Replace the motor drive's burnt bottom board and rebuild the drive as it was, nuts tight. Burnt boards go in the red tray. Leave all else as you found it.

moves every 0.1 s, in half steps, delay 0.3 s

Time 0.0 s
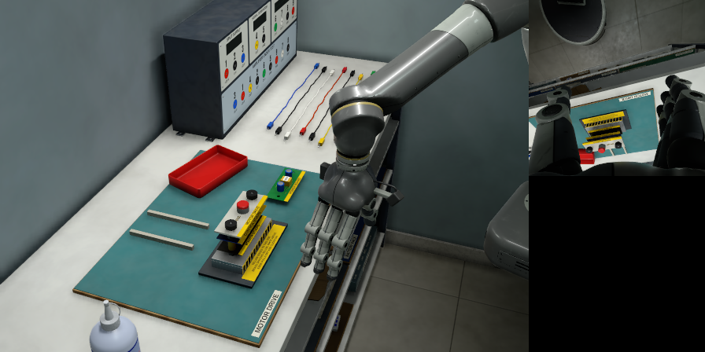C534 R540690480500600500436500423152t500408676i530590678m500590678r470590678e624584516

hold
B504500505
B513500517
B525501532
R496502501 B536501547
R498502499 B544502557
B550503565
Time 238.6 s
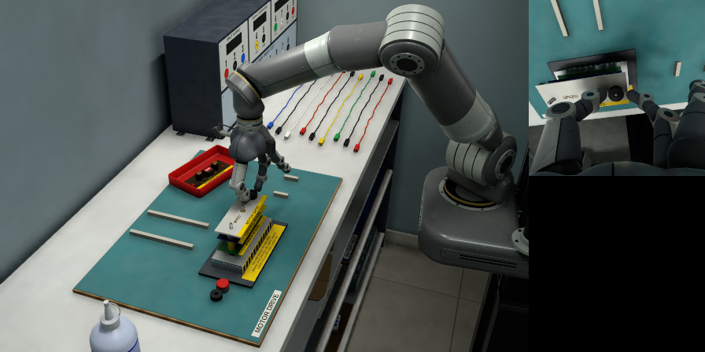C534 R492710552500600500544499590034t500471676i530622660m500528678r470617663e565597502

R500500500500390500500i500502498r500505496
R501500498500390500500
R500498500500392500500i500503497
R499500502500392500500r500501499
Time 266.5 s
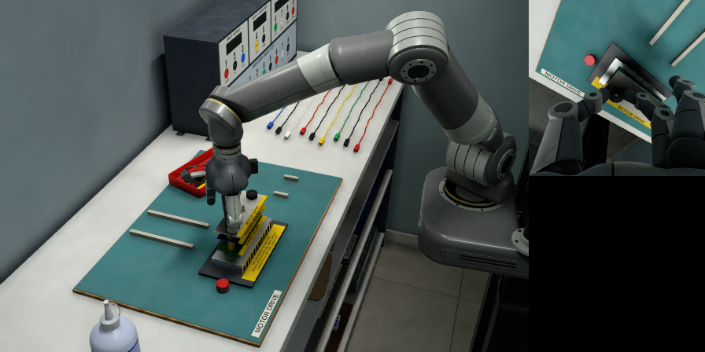C534 R481710522500600500480500598021t500476675i530595676m500520677r470594677e566599497

R500498500500490500500t500499500m500500501
R500496500500448500500t500498500m500501500
R500494500500406500500t500497500m500502500
R500496500500390500500t500497500m500503499
R500498500500388500500e501488535
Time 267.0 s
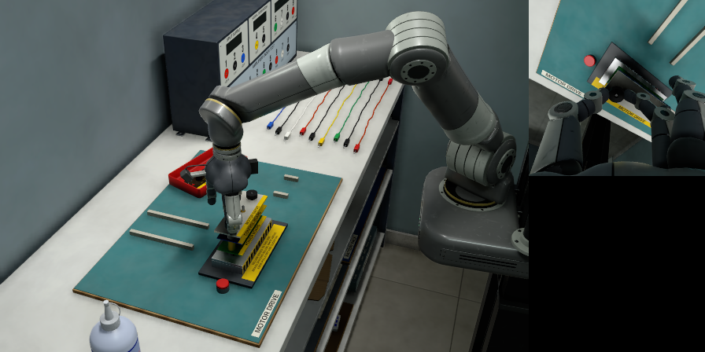C534 R481710522500600500477500597023t500475675i530595676m500521678r470594677e566599497

R500500500500390500500
R500500500500390500500i500511494m500502500r500511494
R500500500500392500500t500499500i500517491m500502500r500519489
R500498500500394500500i500517490r500520488
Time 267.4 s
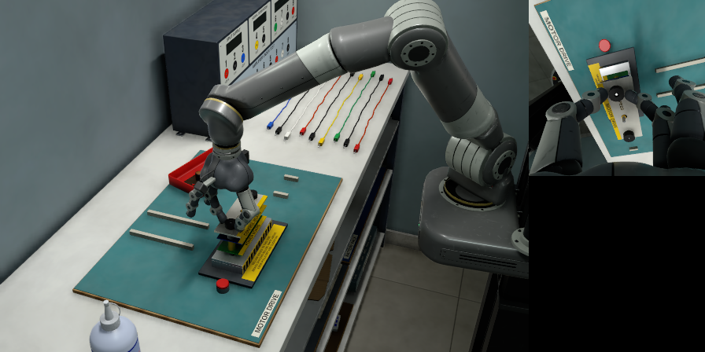C534 R481709522500600500415500553029t500472675i530595676m500524678r470594677e567595505

R500500500501394498500i500516490m500502500r500519488
R500500500501396498500i500513490r500513491
R500500500500396500500i500510492r500508493e500496521
R502498501500396500500r500504497
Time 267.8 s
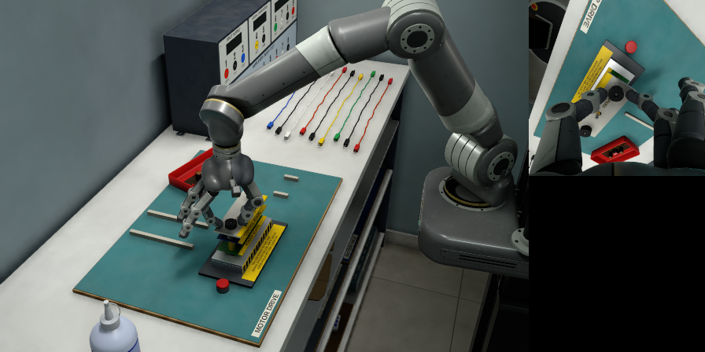C534 R481709522500600500404500472032t500471675i530609668m500526678r470610668e567593514

R502500499500396500500i500505496
R500500500500396500500r500505496
R499500502500396500500i500505496r500504496
R501500502500396500500i500502498r500502498
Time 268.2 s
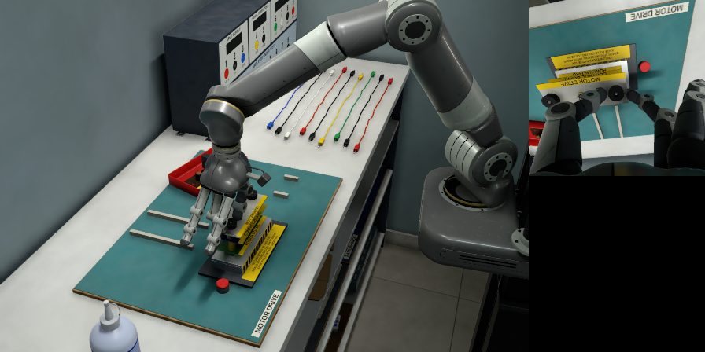C534 R481709522500600500455500411034t500471675i530620662m500528678r470621660e567592519

R502502501500396500500t500501500m500499500e497500518
R500502500500396500500t500504500m500496500
R500504500501396498500
R502502501501424498500t500504500m500496500
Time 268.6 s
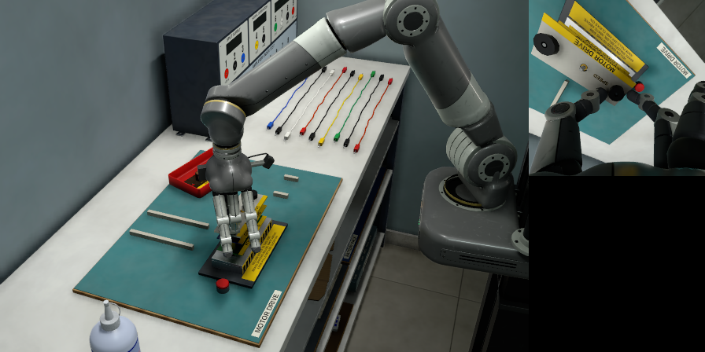C534 R481709522500600500543500410034t500471675i530623658m500528678r470625657e567591526

R500500500500468500500t500504500m500496500
R501500498499522502500t500504500m500496500
R501500498500572500500t500499500m500496500
R500500500500600500500t500505498i500501499m500493497r500497502
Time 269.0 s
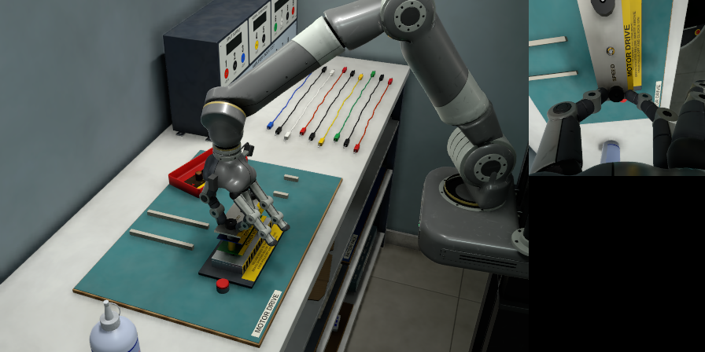C534 R481710522500600501588500452027t500474675i530622659m500524678r470625657e566591529

R500500500500606500500t500511496i500498502m500485494r500493506
R500500500500604500500t500516494i500494505m500479491r500493506e502502471
R500500500500606500500t500515495i500492507r500492506
R500498500500606500500i500491506m500479492r500492506
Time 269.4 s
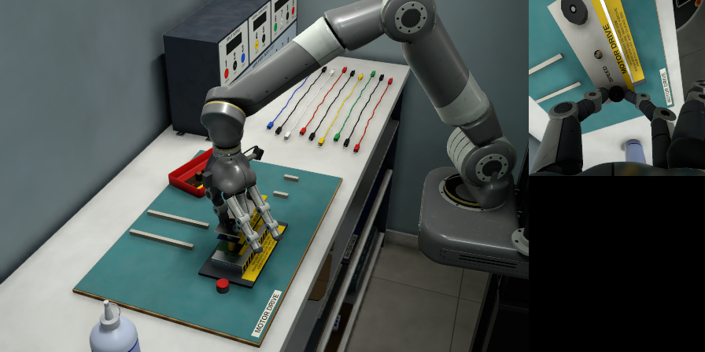C534 R481710522500600500559500419024t500475676i530622660m500522678r470624658e566591527

R500498500499604502500i500493505r500492506
R500498500499604502500i500493505r500492505
R500498500500604500500i500492505r500492505e500504469
R500500500500604500500i500495503r500492505
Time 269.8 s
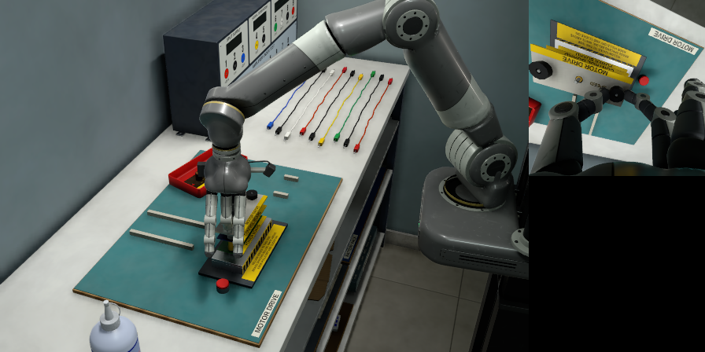C534 R481710522500600500482500402021t500476675i530613667m500520677r470615665e566592521

R500500500500604500500i500499500r500492505
R500498500500606500500i500498501r500492504
R500498500500606500500
R500500500500608500500i500495502e500510463
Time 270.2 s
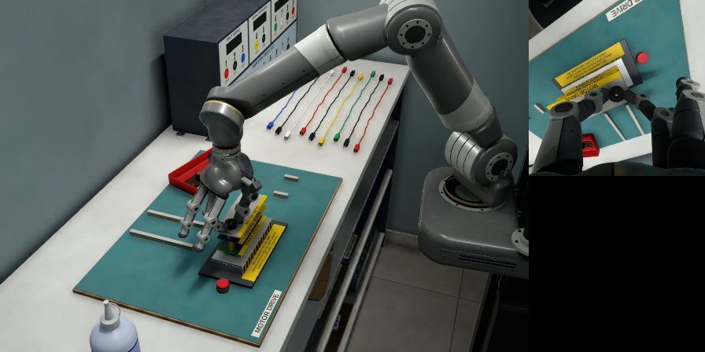C534 R481710522500600500416500445021t500476675i530604672m500520677r470605671e567593515

R500500500500610500500r500497501
R500498500500610500500
R500500500500608500500i500495502
R500500500500610500500e500518456
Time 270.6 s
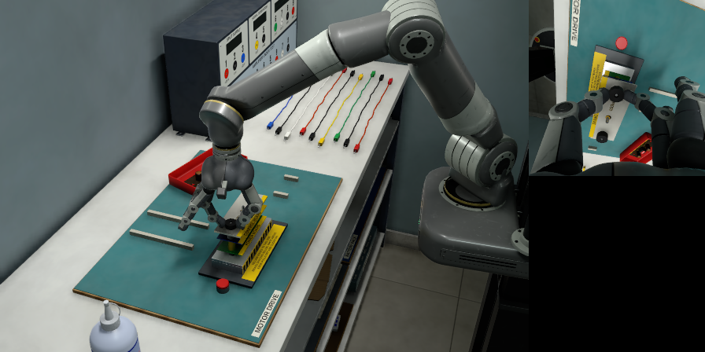C534 R481710522500600500403500525021t500476675i530602673m500520677r470597675e567594508

R500498500500600500500
R500498500502558501500
hold
R500498500500500500500
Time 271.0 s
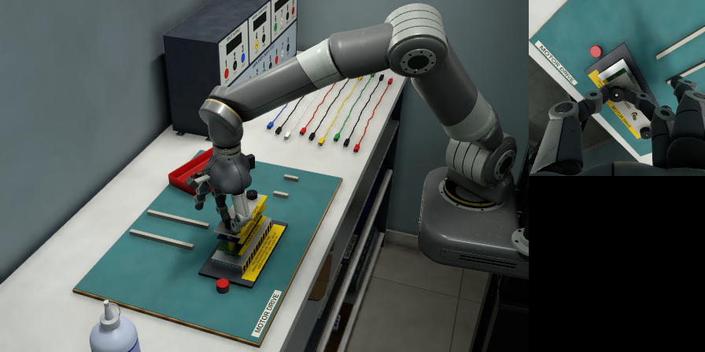C534 R481710522500600500464500593021t500476675i530596676m500520677r470595676e566599498

hold
Rt500510497m500485495
Rt500503499m500496499
R500498500500488500500t500499500m500501500
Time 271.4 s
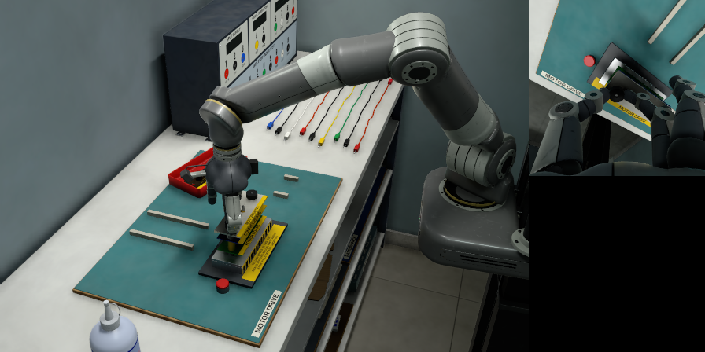C534 R481710522500600500480500598021t500476675i530595676m500521677r470595676e567599496

R498496499500446500500t500498500m500502500
R498494501500404500500t500496500m500503500
R499496502500390500500
R502498501500388500500t500497500
R502500501500390500500e499490533
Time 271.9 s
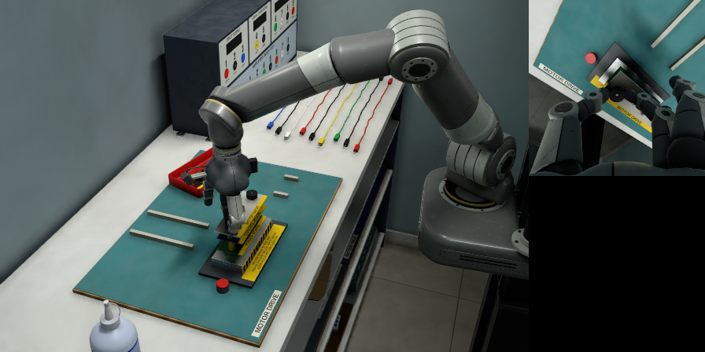C534 R481710522500600501453499588026t500475675i530595676m500523678r470595676e567597501

R500500500501390498500i500512494m500502500r500512494
R501500498501392498500i500520489r500520489
R500500500498394499500i500520488m500502500r500520488
R500500500498394499500t500499500i500516489r500516489
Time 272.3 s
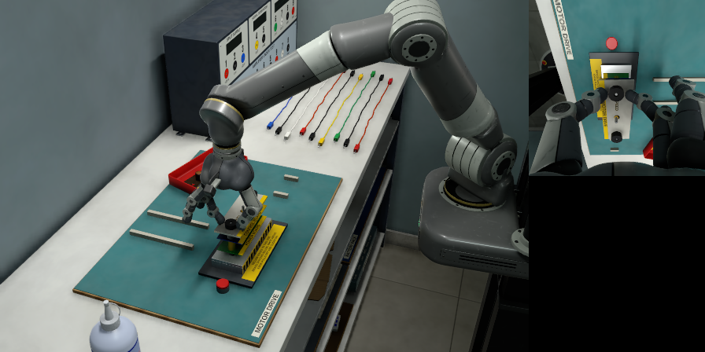C534 R481709522499600501405499532030t500471676i530595676m500525678r470595676e567594508

R500500500500396500500i500511491r500511491
R501500498500396500500i500508494r500508494e500496521
R502500501500396500500
R502500501500396500500
